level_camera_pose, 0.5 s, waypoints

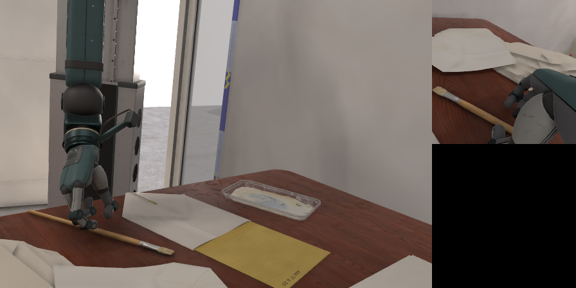R -150 316 653, 48 87 -13, -27 0 -96, 18, tips 17 24 107, 17 70 108, 6 44 74. Camera 1072, 3 24 97, 99 -11 0
R462579413548587487473500404018t500500500i500500500m500500500

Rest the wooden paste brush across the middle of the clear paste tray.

R462585413547587487473500404018
